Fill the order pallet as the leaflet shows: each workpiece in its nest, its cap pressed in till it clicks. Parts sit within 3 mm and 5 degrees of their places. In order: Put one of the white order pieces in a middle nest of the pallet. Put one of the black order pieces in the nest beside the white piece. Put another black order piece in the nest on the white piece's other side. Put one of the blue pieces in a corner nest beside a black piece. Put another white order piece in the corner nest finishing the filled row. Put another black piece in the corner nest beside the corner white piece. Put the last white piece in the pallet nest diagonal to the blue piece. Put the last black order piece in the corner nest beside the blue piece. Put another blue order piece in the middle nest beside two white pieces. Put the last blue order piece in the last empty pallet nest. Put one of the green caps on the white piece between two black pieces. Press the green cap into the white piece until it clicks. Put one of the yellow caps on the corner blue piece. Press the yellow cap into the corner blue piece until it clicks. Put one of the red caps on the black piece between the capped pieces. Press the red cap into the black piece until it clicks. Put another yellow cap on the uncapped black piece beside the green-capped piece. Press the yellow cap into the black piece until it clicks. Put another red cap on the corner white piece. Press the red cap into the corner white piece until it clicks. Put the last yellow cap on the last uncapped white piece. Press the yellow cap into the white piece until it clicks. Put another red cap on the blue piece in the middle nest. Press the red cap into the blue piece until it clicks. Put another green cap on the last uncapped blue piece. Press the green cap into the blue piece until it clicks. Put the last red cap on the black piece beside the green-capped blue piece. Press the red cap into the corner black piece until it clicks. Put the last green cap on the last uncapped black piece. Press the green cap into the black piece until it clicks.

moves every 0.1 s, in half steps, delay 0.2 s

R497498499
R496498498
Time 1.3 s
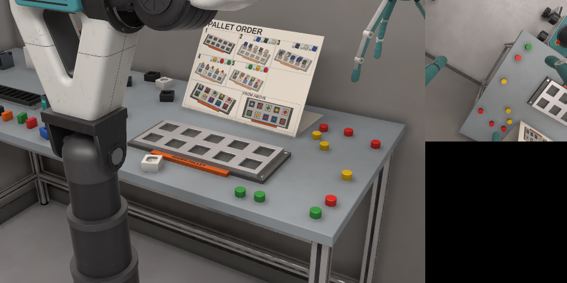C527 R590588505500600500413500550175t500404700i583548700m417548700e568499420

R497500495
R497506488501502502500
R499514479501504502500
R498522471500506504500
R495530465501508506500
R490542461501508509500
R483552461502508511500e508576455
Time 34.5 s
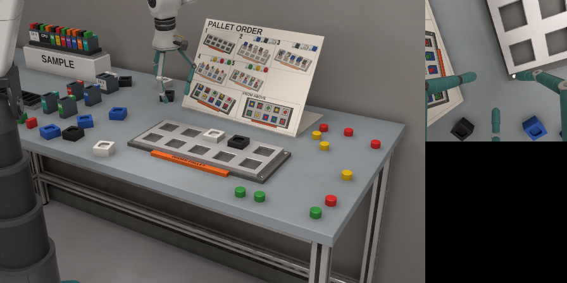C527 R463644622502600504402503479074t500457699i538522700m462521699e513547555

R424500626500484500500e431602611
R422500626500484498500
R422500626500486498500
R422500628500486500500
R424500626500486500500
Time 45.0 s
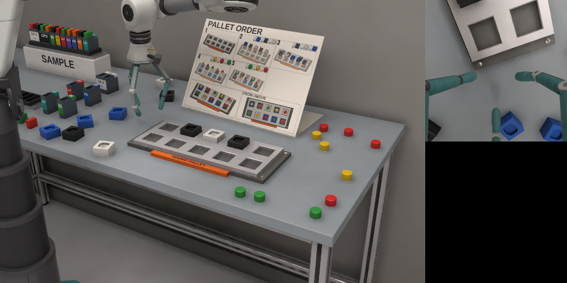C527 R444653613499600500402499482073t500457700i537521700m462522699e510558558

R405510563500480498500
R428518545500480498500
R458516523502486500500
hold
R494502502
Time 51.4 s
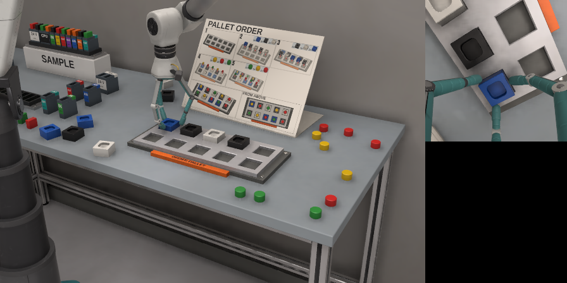C527 R465657598500600502400500502062t500462699i530518699m466520700e515530546

R443478612498508500500
R444488628498510500500
R453494639500510500500
R463496644500510500500e453624583
R474496646500508498500e447604586
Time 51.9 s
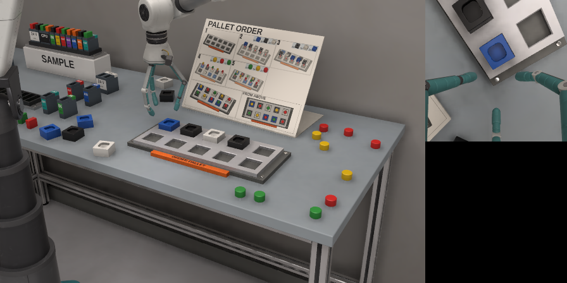C527 R456653616500600500400499506073t500457699i537522700m462522700e512553555

R482496647500508498500
R488496648502508498500
R493498646502510498500
R497498646502510498500
R497498646502510498500
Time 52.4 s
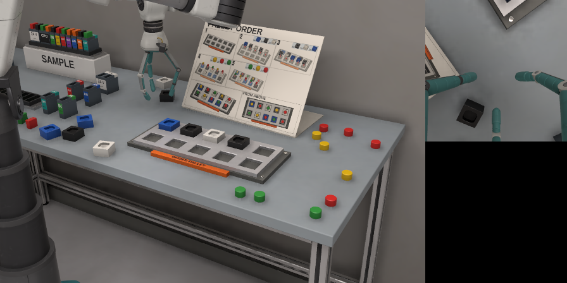C527 R452652647499600500401499512073t500457699i537522700m462522700e500572574

R498496648502510498500
R498496648502508498500
R500500648502508498500
R499504642502508498500
R499512616502510498500
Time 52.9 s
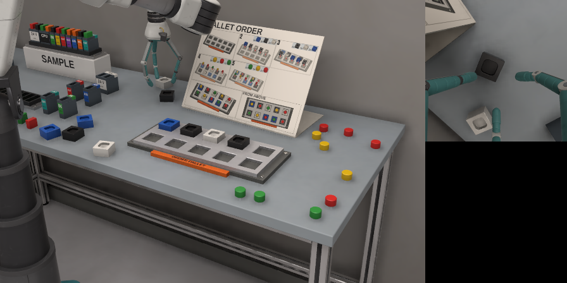C527 R452653677499600499402500519073t500457699i537522700m462522700e481577596

R499516586502510498500
R500514548
hold
hold
hold
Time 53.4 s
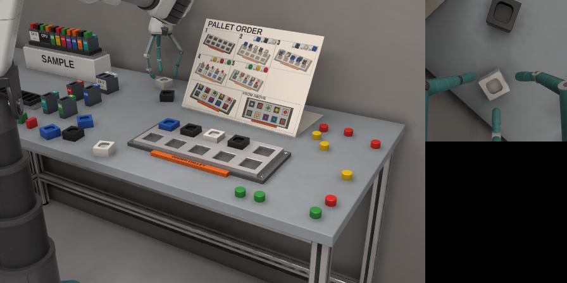C527 R452655696499600498403500524073t500457699i537522700m462522700e466574609

hold
R498524496t500503500i498498500m502498500
R500548496t500508500i493496500m507495500
R500548496t500512500i489494500m510494500
R498528498t500512500i489494500m511494500
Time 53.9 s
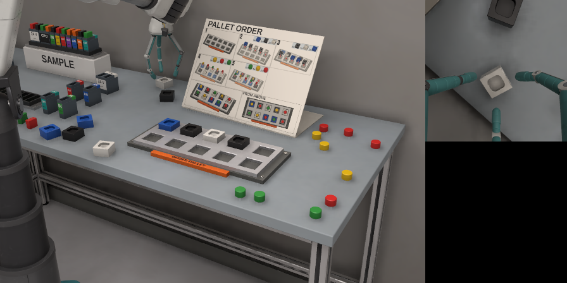C527 R452657697500600500403500525070t500459699i536521700m463521700e465575609

Rt500502500i497498499m503498499
Rt500505499i493496498m508495498
Rt500511497i488493496m514490496
R498498496t500514496i485491495m517489495
Rt500513497i486492496
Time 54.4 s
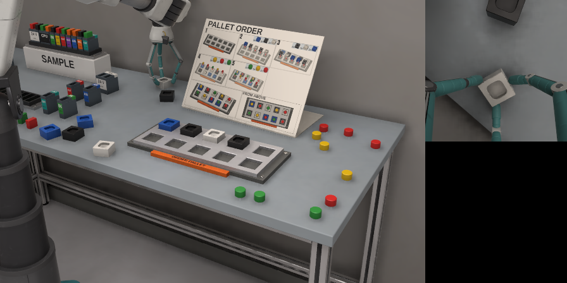C527 R453663698500600500403500525048t500469699i525514699m473516699e464576609

R500494496
R498478496m516488496
R498458494
R500428476500498500500
R502408450500496500500
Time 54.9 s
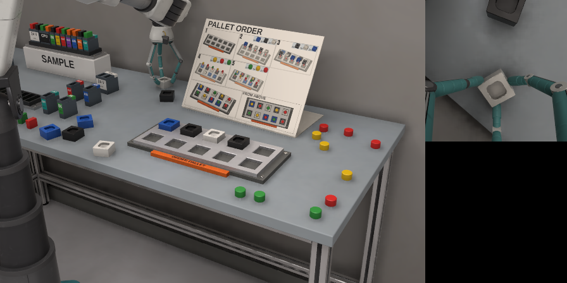C527 R453661697500600500403500525046t500470699i524514698m473517699e465575609

R503414412500494500500
R506436378500494500500m515487495
R507464356
R510480348498494502500
R518490347498494502500
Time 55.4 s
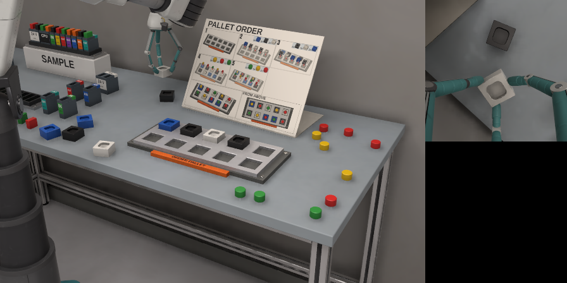C527 R454647681501600501402500522046t500470699i523514698m473516699e483574595

R528494350498494502500
R542496353498494502500
R553496356
R563498361498494500500
R573496365
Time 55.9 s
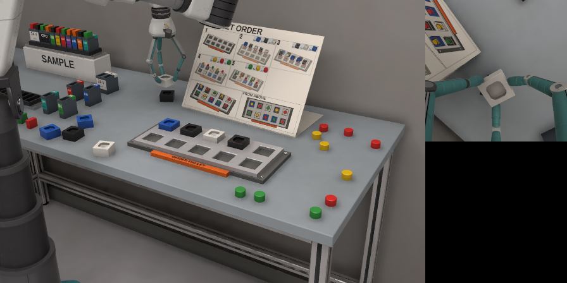C527 R460646651500600501402500518046t500470699i523514698m473516699e503567572

R580496370498494500500
R586496374498494502500
R588496376498494502500
R590496381498494502500
R592496381
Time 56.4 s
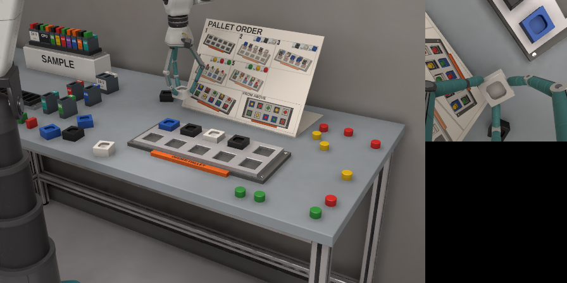C527 R477646625500600501401500514046t500470699i523514698m473516699e514541551

R594494381498496500500
R594494379500496500500
R594496379500494500500
R594496379500494500500
R596496381i489492497m515486495e481438436
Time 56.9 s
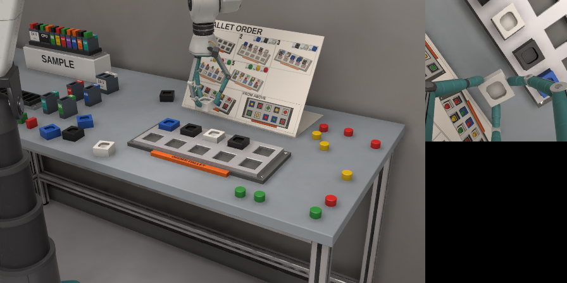C527 R494646604500600500401500511046t500470699i523514698m473516699e513516541

R596496379500496500500e483456430
R594498379500496500500e486470425
R592498379500494500500e488484423
R592502381500494500500e492498421
R589514383500494500500e496514423
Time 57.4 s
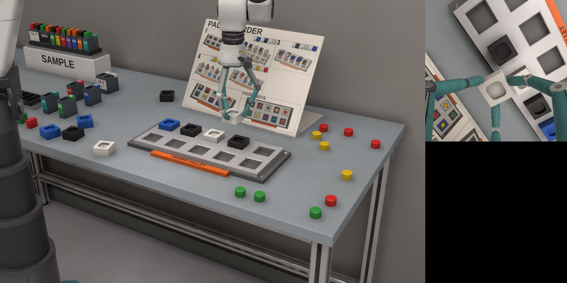C527 R515646577500600500400500507046t500470699i523513698m472515699e508500525

R583528390500494498500e503534436
R561544416498494498500
R536550449498494498500
R514538477
R503522492
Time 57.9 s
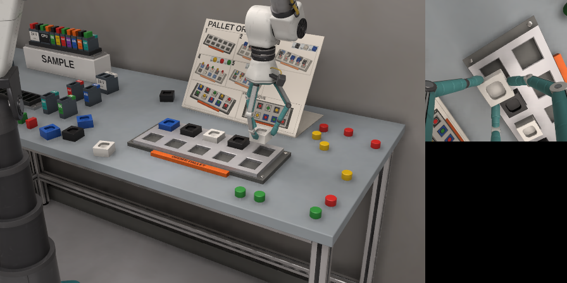C527 R530651559500600500400500503046t500470699i523513698m472515699e507502514

hold
hold
hold
hold
R498496502
R498496502502500500500
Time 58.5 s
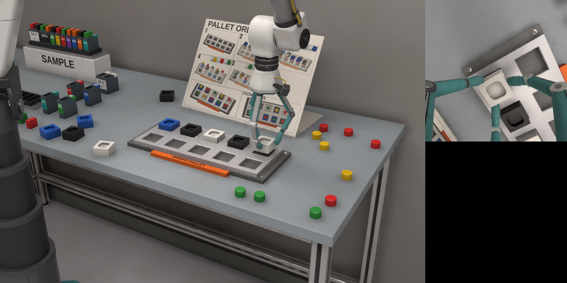C527 R531655557500600499400500502046t500470699i523513698m472515699e509506514

R498500500
R498504500504502500500
R498510500504502500500
R498514502
R498518502i490493498m516487495
R496520500
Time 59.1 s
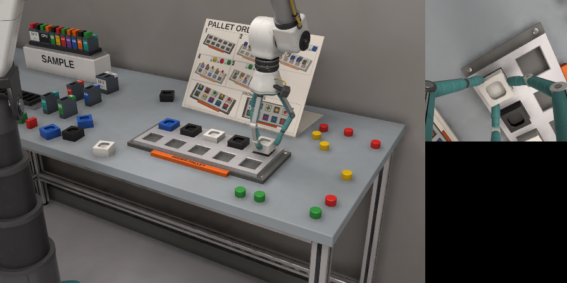C527 R532657557500600501400500503046t500470699i523513698m472515699e509507513

R496514500
hold
hold
hold
R498498500t500506499i495496499m508493498
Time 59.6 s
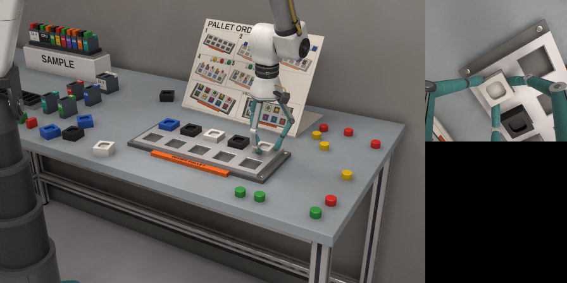C527 R532660557500600502400500503046t500470699i523513699m472515699e510509515

R498496500t500501500i500500501m500500501
Rt500499500i501500500m499500500
R498496500t500499500i501501500m499501500
R498494500t500498499i502501499m499500499
R498488500t500497500i502501500m498501500
R496472500t500491500i510505500m493504499
R492454503t500491501i511506501m492505500
R468438520500496500500i509505500m495503500
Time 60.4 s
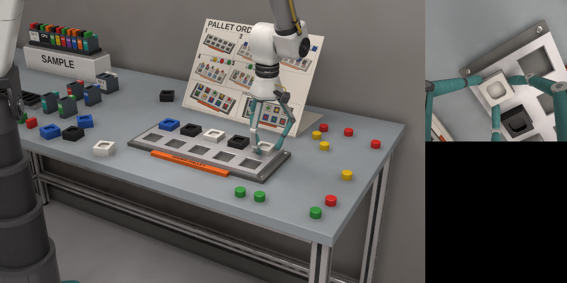C527 R532659557500600502400500503054t500465699i526515699m469517700e510508514

R441430541500492500500e485460507
R413442565500488500500t500499500i502501500e490462529
R393460582500486500500e498474552
R383480589498486500500e506490571
R376490593498486500500
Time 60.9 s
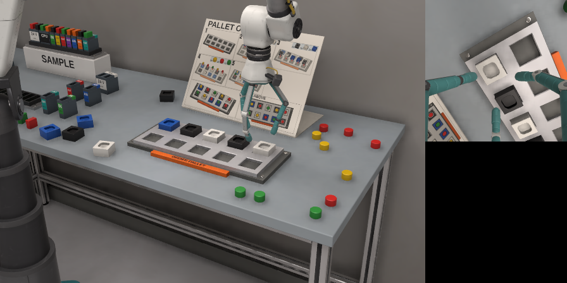C527 R525649562500600502400500499073t500457699i537521699m463521699e507500515

R376496593498488500500
R374498592500488502500
R377498591500488502500
R375498590500486502500
R377498591500486500500
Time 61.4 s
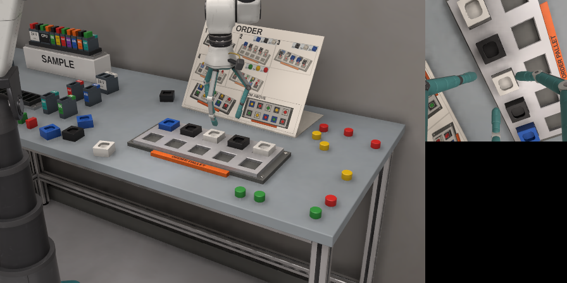C527 R499646582500600501401500489073t500457699i538521700m463521699e509500533

R376498593500486500500
R378498593500488500500
R380498595500488500500
R388498602500488500500
R397498610500488498500
